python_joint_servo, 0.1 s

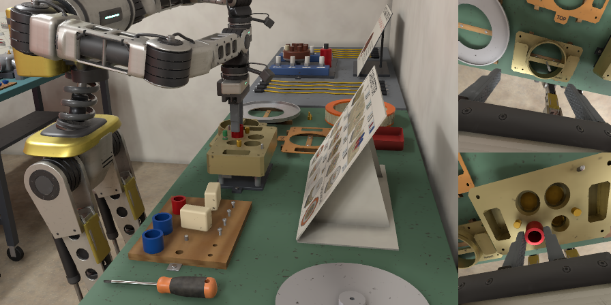R joints 78 8 -88 90 -102 90 -100, 404 37 131, 0 0 -100, 2 -100 0, 31. L joints 109 77 -108 122 -86 88 -135, 355 323 213, 0 0 -100, 2 -100 0, 110. Torso joints 471. Base. Camera 693 -1163 529, -24 90 -36, 97 24 -4
right.servo_j([1.362, 0.147, -1.537, 1.567, -1.775, 1.568, -1.741])
right.gripper.move(0.031)
left.servo_j([1.910, 1.345, -1.884, 2.125, -1.502, 1.544, -2.355])
left.gripper.move(0.110)
torso.move(0.471)
base.move(0.000, 0.000, 0.000)

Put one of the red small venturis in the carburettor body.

right.servo_j([1.352, 0.146, -1.545, 1.563, -1.785, 1.559, -1.743])
right.gripper.move(0.026)
